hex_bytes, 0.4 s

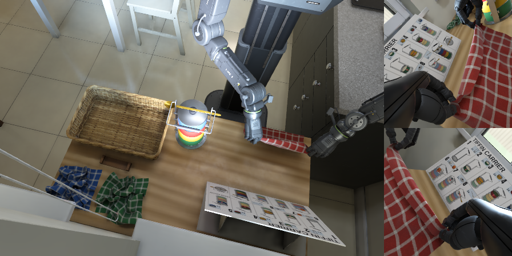R 279 936 397, 0 100 0, 22 0 -98, 0, tips 16 39 103, 20 50 106, 5 43 104, -8 36 47, -18 35 43. L 507 936 345, 0 100 0, 80 0 61, 0, tips 13 -36 103, 20 -47 105, 5 -45 105, -8 -36 47, -18 -35 43. Base. Camera 1069, 4 91 42, 100 -4 0

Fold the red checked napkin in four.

7A58BE825800800800FFF80080080080080080080080080080080080080080080077B760816800800800FFF800800800800800800800800800800800800800800800800800800
